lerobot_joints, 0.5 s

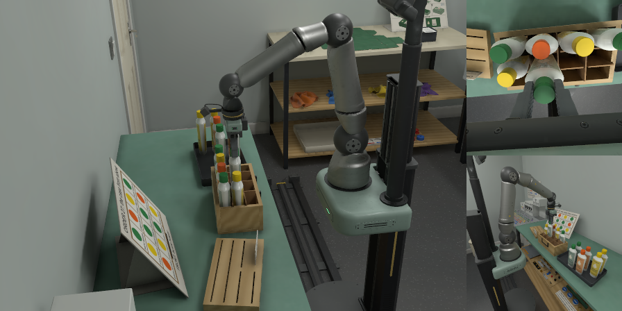R joints 9 5 15 114 -1 61 8, 442 42 247, 0 1 -100, -2 -100 -1, 28. Torso joints 503. Base. Camera 582 1543 1032, -8 -88 -47, -99 11 -4
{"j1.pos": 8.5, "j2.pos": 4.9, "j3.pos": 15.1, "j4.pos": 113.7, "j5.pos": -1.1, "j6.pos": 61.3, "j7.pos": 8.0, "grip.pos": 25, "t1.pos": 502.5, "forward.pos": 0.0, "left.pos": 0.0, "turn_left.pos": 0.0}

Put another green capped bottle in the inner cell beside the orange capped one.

{"j1.pos": 7.9, "j2.pos": 8.7, "j3.pos": 14.9, "j4.pos": 118.4, "j5.pos": -2.4, "j6.pos": 53.0, "j7.pos": 9.3, "grip.pos": 0, "t1.pos": 502.7, "forward.pos": 0.0, "left.pos": 0.0, "turn_left.pos": 0.0}
